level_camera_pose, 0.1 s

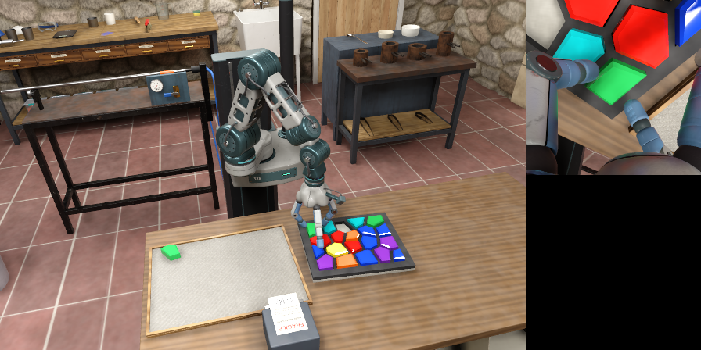R 120 871 1027, 0 100 0, -100 0 -7, 45, tips 0 -33 157, 118 0 143, 0 30 157, -123 0 139. Base. Camera 1729, -3 55 83, 100 5 0
R530718507500600500400500493045t500500500i500500500m500500500r500500500 B500500500

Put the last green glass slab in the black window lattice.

R530714507500600500400500493046t500501500i504500497m500502500r499500500
